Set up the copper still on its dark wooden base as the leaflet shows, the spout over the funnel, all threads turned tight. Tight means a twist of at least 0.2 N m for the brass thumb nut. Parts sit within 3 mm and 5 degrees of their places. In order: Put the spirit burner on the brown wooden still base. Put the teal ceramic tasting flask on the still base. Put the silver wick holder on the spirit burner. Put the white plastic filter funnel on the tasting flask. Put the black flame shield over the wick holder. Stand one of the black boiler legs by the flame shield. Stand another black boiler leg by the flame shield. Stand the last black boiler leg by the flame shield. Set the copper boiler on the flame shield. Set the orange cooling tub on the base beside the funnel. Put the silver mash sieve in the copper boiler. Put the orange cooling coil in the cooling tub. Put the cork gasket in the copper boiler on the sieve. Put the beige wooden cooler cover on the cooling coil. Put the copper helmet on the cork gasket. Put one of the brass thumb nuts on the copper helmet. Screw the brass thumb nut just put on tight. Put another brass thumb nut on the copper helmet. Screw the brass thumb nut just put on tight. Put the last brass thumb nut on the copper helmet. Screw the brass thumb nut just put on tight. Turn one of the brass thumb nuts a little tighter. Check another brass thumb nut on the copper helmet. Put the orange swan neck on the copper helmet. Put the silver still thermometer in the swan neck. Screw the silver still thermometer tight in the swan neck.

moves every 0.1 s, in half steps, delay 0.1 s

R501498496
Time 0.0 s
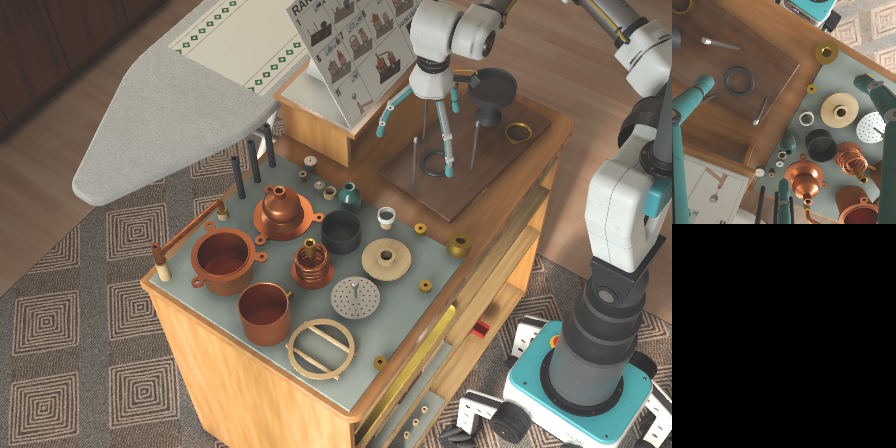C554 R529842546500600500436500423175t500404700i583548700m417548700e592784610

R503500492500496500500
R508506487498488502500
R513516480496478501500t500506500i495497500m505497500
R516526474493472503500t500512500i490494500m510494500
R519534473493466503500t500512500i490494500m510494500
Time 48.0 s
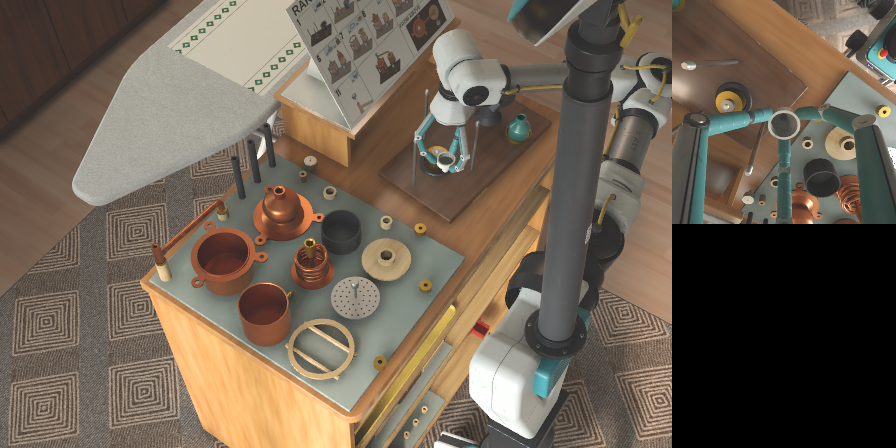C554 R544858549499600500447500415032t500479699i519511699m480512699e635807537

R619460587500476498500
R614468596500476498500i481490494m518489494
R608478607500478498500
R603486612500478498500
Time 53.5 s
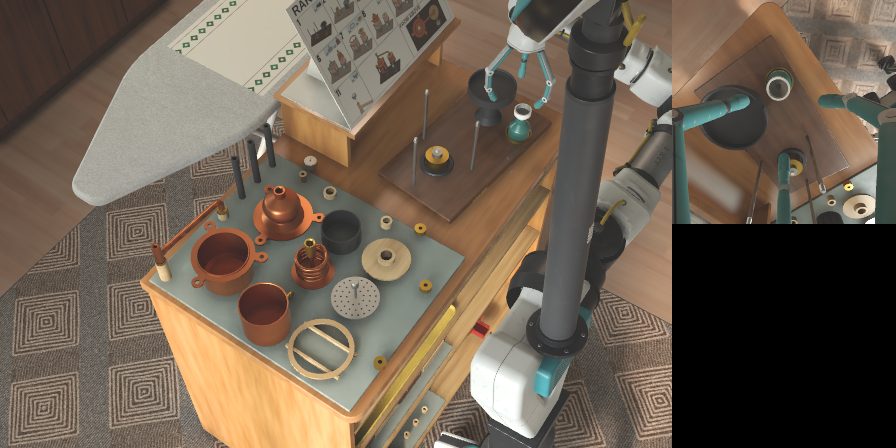C554 R576855587500600500469500405094t500446699i546527699m454527699e644810531

R374462416500520500500
R372468414500520500500
R372472414498520500500
R372476414498522500500
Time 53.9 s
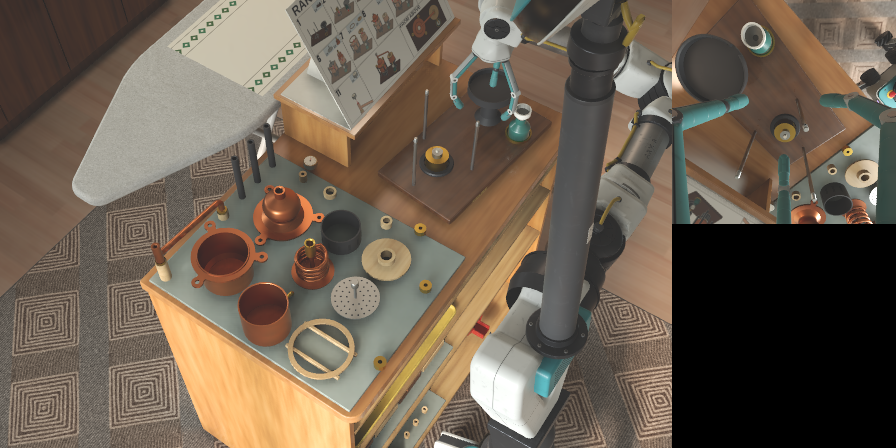C554 R556850574500600500459500409095t500446699i547527699m453527699e635807537

R372482414498522500500
R370488413500522502500
R369494411500522502500
R371500411500522502500
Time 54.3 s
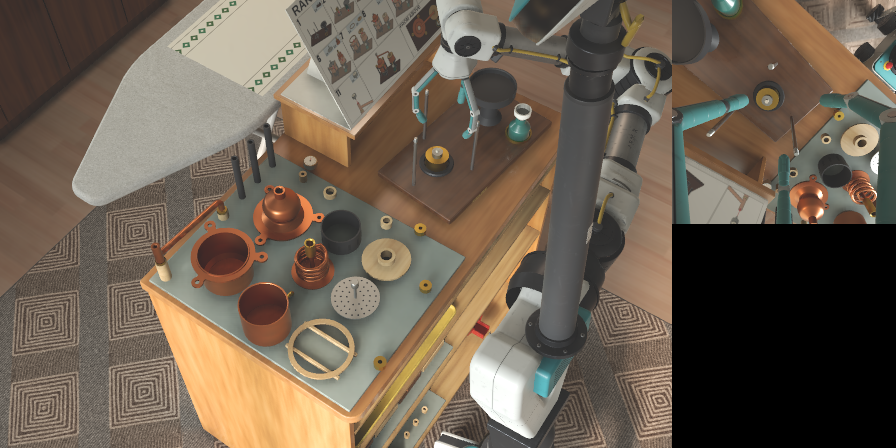C554 R536848561500600500448500414095t500446699i547527699m453527699e621804544

R370506413500522500500
R370512413500522500500e398468530
R370518413500520500500e395464523
R372522414500520502500
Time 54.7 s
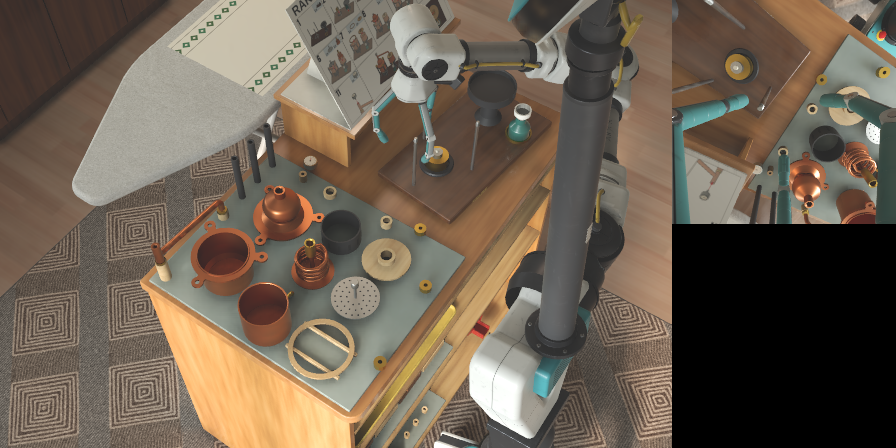C554 R516850548501600500439501421095t500446699i547527699m453527699e604800549

R374526414500520502500
R374532416500522502500
R374536416500522502500
R387554422500520502500e389508500
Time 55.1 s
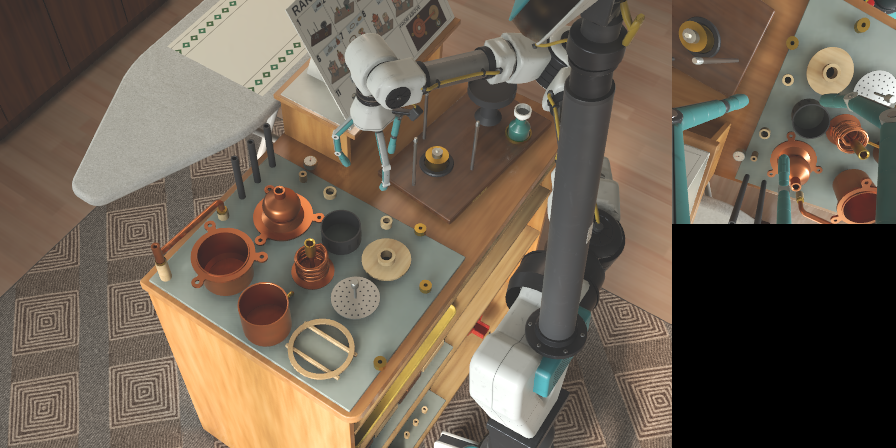C554 R496854535501600500430500428095t500446699i547527699m453527699e584798551

R407582436500516500500e411524499
R437608455e441540500
R464622474500506502500e471550501
R486612487
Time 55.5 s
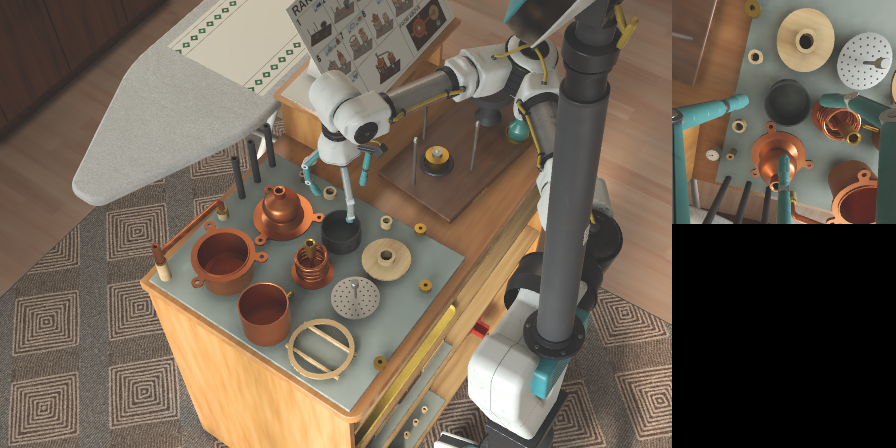C554 R484869527501600500425501434095t500446699i547527699m453527699e571802551

R497590493
R501562496
R501534496
hold
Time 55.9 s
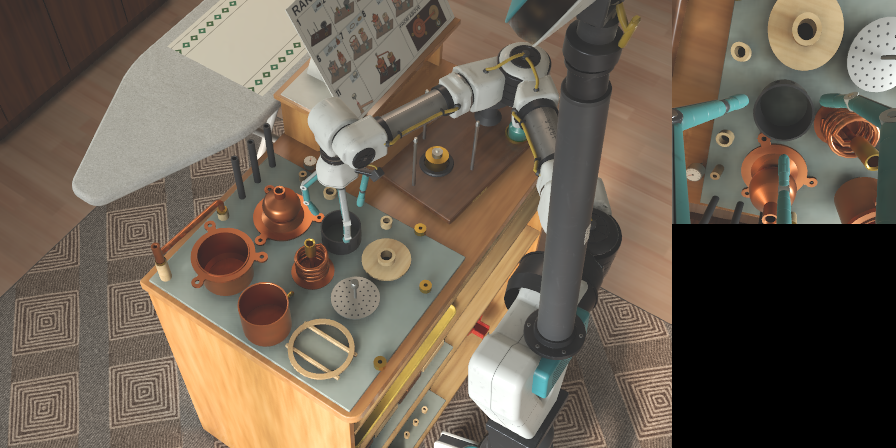C554 R483882527500600500425500434095t500446699i547527699m453527699e571807551

hold
hold
hold
R500510498
R500520500
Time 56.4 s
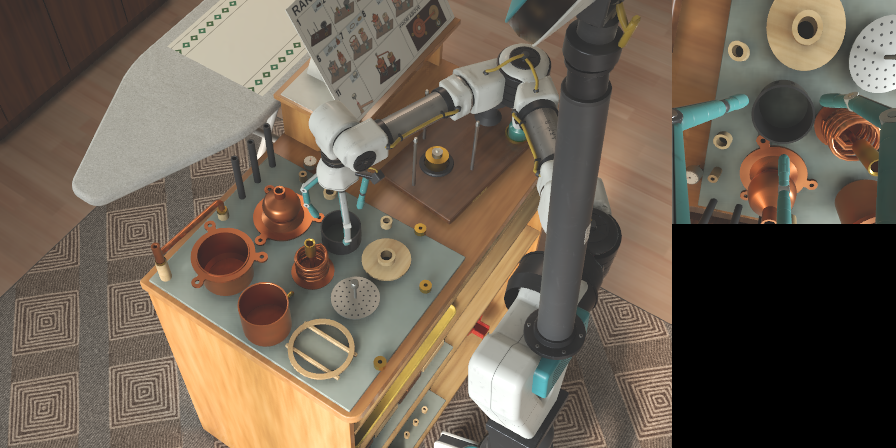C554 R483882526500600500425500434095t500446699i547527699m453527699e572808551

R500530500
R500534500
R500532498
R500528498502500500500
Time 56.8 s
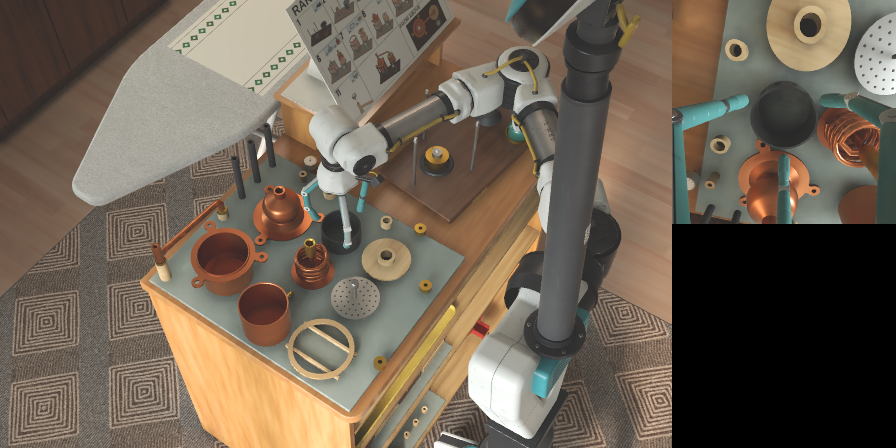C554 R483887527500600500425500434095t500446699i547527699m453527699e572810551

R500518498
hold
hold
Rt500503500i497498500m502499500
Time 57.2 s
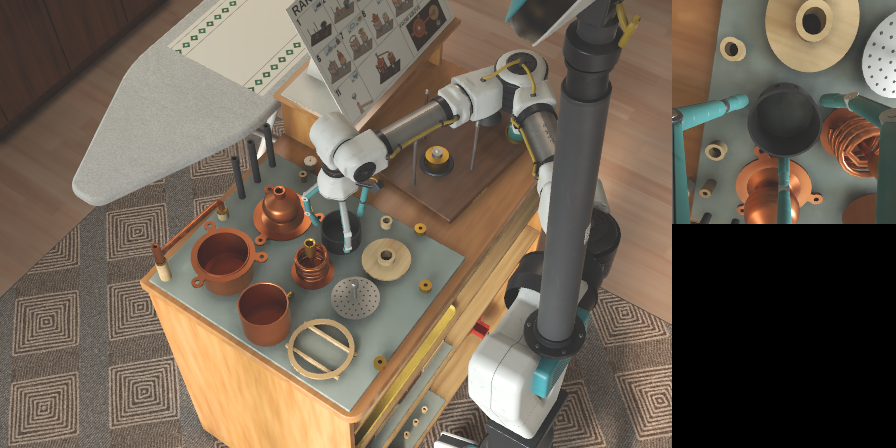C554 R483890527500600500425500434095t500446699i547527699m453527699e571812551

Rt500509500i493495500m507496500
Rt500512500i489494500m510494500
Rt500502500i497498500m503498500
Rt500507499i489494499m510494499
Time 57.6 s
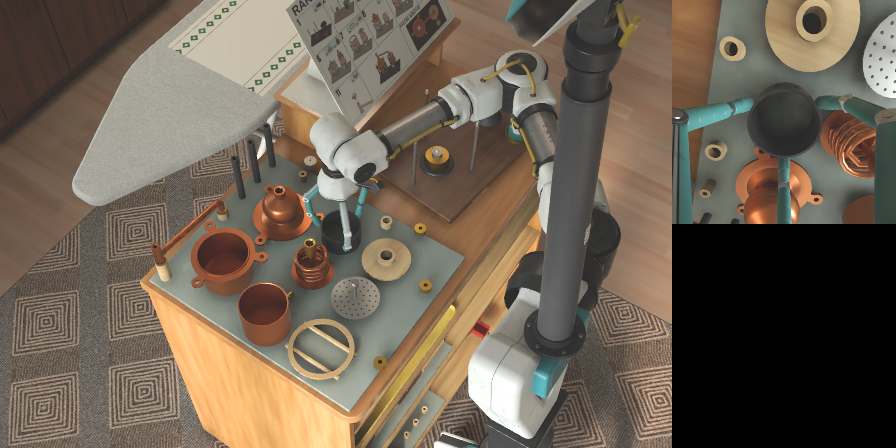C554 R483890527500600500425500434080t500454699i541523699m459523700e571812551

Rt500515498i480488497m520489497
Rt500520497i474485495m526486495
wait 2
R501478496m524486495
R501454496
R502414498
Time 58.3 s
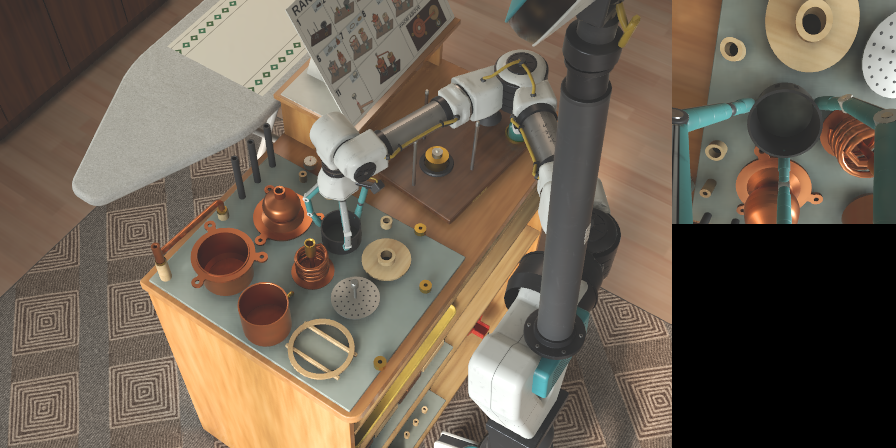C554 R483888527500600500425500434079t500455699i540523699m460523699e572811551

R509384506e512450500
R529372521500502500500e536446502
R550370539e557446501
R570380556500504498500
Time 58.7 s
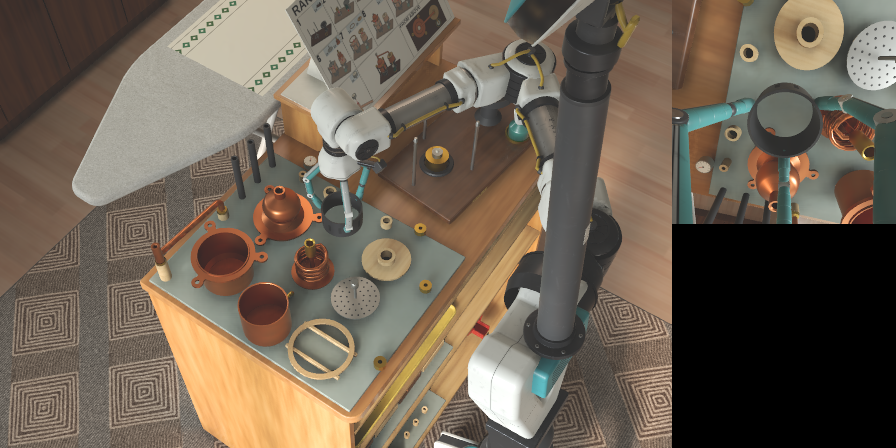C554 R486871530500600501424500435079t500455699i540523699m460523699e576803551

R582388566500506498500
R589396572500508498500
R593400574
R597406577500506500500
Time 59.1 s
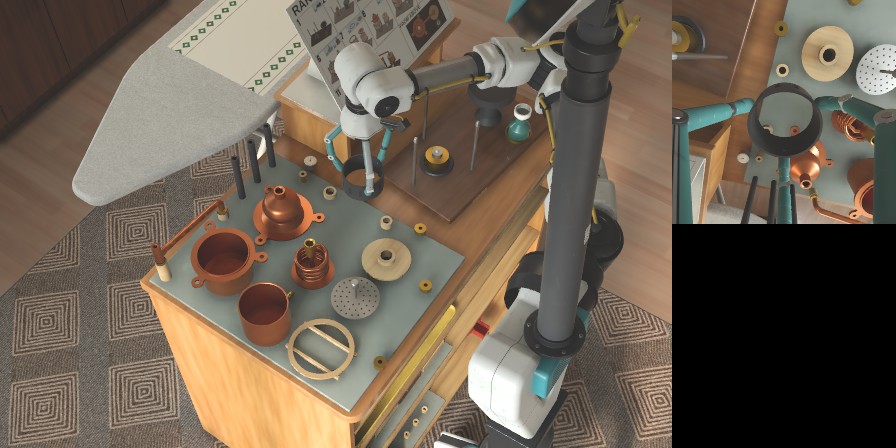C554 R499854541500600501422500437079t500455699i540523699m460523699e589798551

R600414582500506500500
R605428587500508498500
R609440589500508498500
R612456592500508498500e585506480
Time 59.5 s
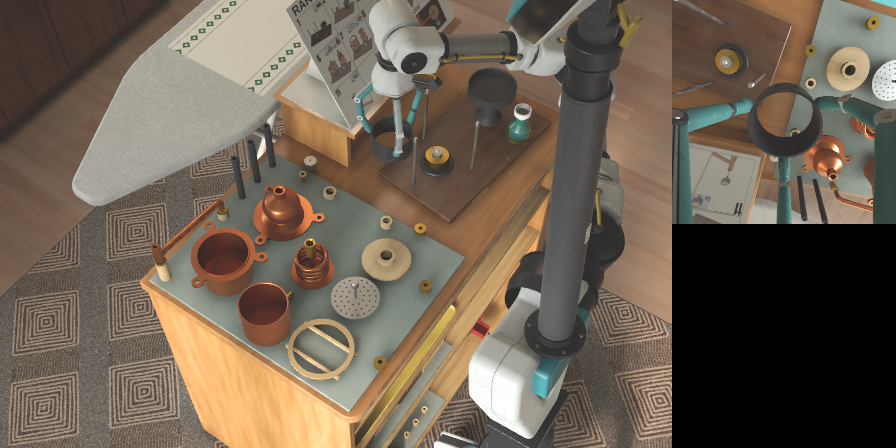C554 R515842555500600500420500440079t500455699i540523699m460523699e603798549

R614476592e585510478
R609512589502506498500
R597552577502506498500
R570592556
